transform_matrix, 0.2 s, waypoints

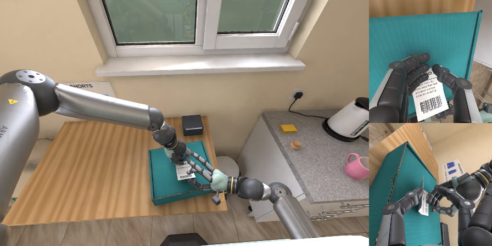R 377 -48 157, 34 92 -21, 38 8 92, 26, tips 0 -23 145, 23 102 130, 0 21 147, -23 102 129. L 487 -23 118, 7 -32 -94, -3 -95 32, 4, tips 0 12 145, 23 -10 147, 0 -10 147, -23 -10 146. Base. Camera 131 -6 769, 66 -4 -75, -6 -100 0
right matrix: -0.864 0.376 0.335 0.377 0.389 0.076 0.918 -0.048 0.320 0.924 -0.212 0.157; gripper: 0.026; thumb: 0.000 -0.023 0.145; index: 0.023 0.102 0.130; middle: 0.000 0.021 0.147; ring: -0.023 0.102 0.129
left matrix: 0.997 -0.035 0.071 0.487 -0.010 -0.947 -0.320 -0.023 0.078 0.318 -0.945 0.118; gripper: 0.004; thumb: 0.000 0.012 0.145; index: 0.023 -0.010 0.147; middle: 0.000 -0.010 0.147; ring: -0.023 -0.010 0.146
base: 0.000 0.000 0.000

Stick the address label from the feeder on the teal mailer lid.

right matrix: -0.864 0.375 0.335 0.364 0.387 0.069 0.920 -0.052 0.322 0.924 -0.205 0.159; gripper: 0.029; thumb: 0.000 -0.024 0.145; index: 0.023 0.102 0.129; middle: 0.000 0.022 0.147
left matrix: 0.996 -0.036 0.076 0.487 -0.010 -0.948 -0.318 -0.022 0.084 0.316 -0.945 0.113; thumb: 0.000 0.012 0.146; ring: -0.023 -0.025 0.151
base: 0.001 0.000 0.000
